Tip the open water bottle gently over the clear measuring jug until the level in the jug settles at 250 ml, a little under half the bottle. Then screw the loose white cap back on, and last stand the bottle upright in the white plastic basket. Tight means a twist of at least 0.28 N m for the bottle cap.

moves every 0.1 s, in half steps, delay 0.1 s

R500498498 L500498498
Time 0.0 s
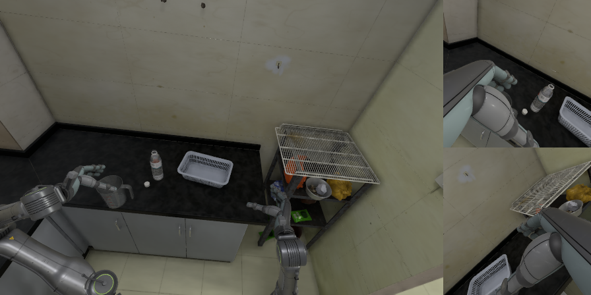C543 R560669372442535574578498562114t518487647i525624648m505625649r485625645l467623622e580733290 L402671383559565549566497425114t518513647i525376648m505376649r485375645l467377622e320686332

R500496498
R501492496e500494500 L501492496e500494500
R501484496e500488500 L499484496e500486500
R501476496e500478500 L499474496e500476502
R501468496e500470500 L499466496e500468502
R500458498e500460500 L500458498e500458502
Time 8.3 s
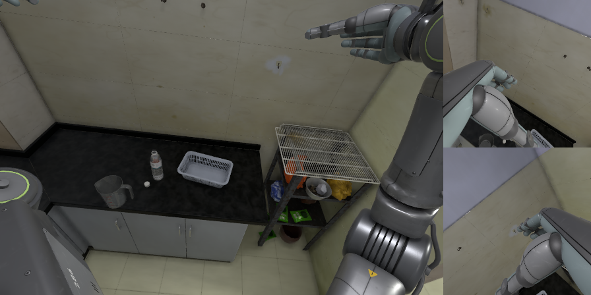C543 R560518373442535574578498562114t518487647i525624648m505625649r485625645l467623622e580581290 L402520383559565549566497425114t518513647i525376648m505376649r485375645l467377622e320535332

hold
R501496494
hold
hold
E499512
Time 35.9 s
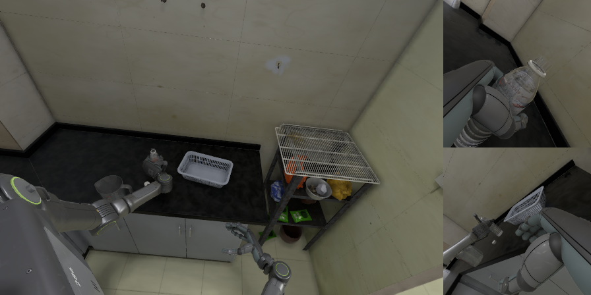C543 R530721351403521515515500599095t518500648i525612649m505612649r485613645l468610629e533687252 L425723468506527596600501494011t517468646i525437647m505440647r486437644l467416630e404688349

L500484498
hold
hold
L500494496
hold
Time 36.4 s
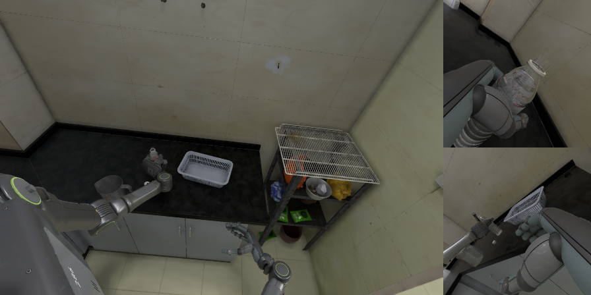C543 R530721351403521515515500599095t518500648i525612649m505612649r485613645l468610629e533687251 L425721468506527596600501494012t518468647i524437647m505440647r486437643l467418629e403688349

L500492496
L498484496498498498500
L497472494498494496500
L491456489499488494500
L484444480501482490500
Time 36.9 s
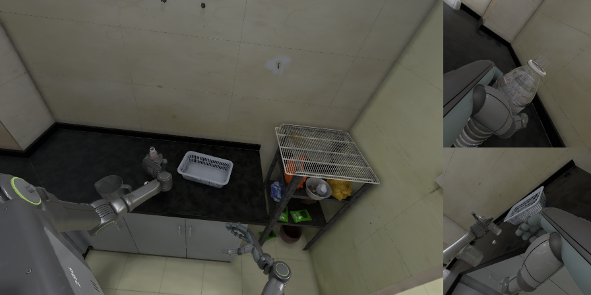C543 R530721351403521515515500599095t518500648i525612649m505612649r485613645l468610629e533687251 L424719468504527596600499496012t518468647i524437647m505440647r486437643l467418629e402688349

L472436466504474486500
L459434453506468481500
L449436441507464475500
L442440434510462471500
L442450432512464465500
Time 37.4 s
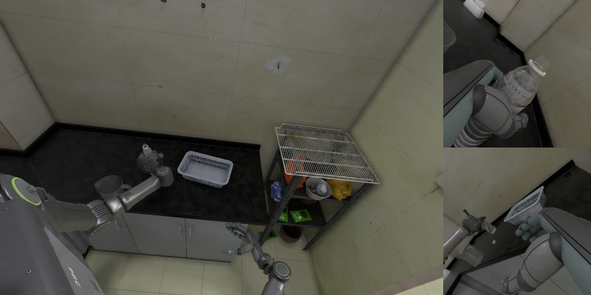C543 R530721351403521515515500599095t518500648i525612649m505612649r485613645l468610629e533687252 L416707460488524596598486515012t518468647i524437647m505440647r486437643l467418629e398689348

L445458435517468462500t502487497i500506498m500503499
L449468437519470460500i500508498m500504499
L453474440519474458500
L455480440519476458500
L457486442521478458500
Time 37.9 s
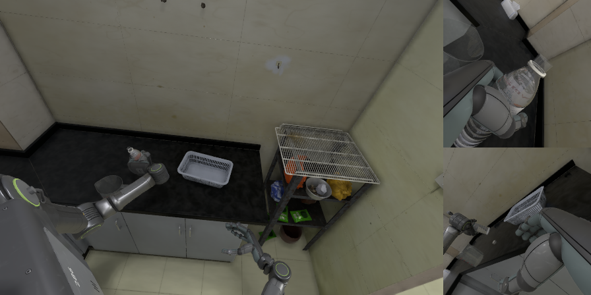C543 R530721351403521515515500599095t518500648i525612649m505612649r485613645l468610629e533687252 L406701448476517595586459529008t517466646i525437648m505444646r486437643l467418629e389689345

L459492443521478458500
L460496447521480462500
L464502451516484468500
L469504458513488473500
L476504467511490479500
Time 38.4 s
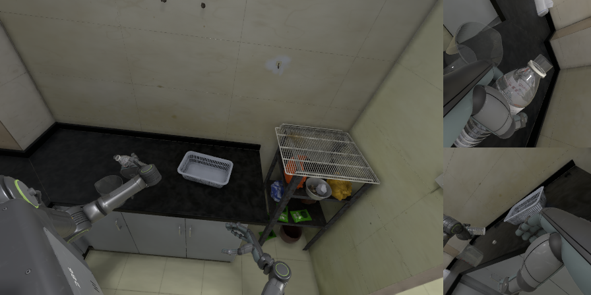C543 R530721351403521515515500599095t518500648i525612649m505612649r485613645l468610629e533687252 L398701439468512594570437532008t517466646i525437648m505444646r486437643l467418629e380689340

L483502476508492485500
L490500485t504489498i499506498l500501500
hold
hold
hold
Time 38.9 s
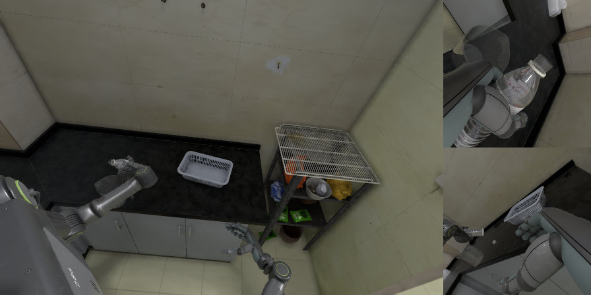C543 R530721351403521515515500599095t518500648i525612649m505612649r485613645l468610629e533687252 L396702436465510593565431532008t517466646i524437648m505444646r486437643l467418629e378689338

hold
hold
L500494496503500494500
L500492496505500491500
L497490494508500487500
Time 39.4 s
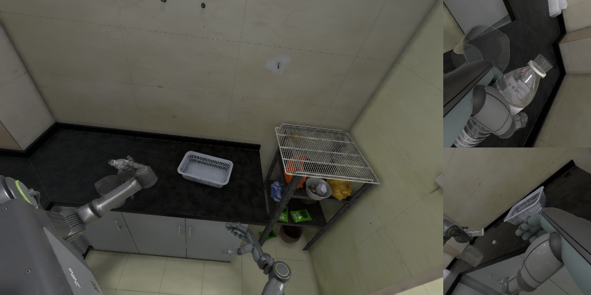C543 R530721351403521515515500599095t518500648i525612649m505612649r485613645l468610629e533687252 L396702436465510593564430531008t517466646i524437648m505444646r486437643l467418629e378689338

L493488491510500485500
L489486489512500481500
L488484486515500478500
L489482489517500476500t502485497i500510497m500502500r500499500
L491484491517500474500
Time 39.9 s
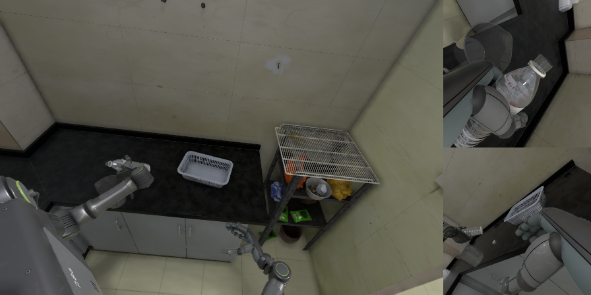C543 R530721351403521515515500599095t518500648i525612649m505612649r485613645l468610629e533687252 L394700435466506594556421525008t517466646i525437648m505445646r486437643l467418629e372688336

L495486493517498474500
L497490494517498474500
L500492496515500478500
L502492498515500480500
L504492500512500481500
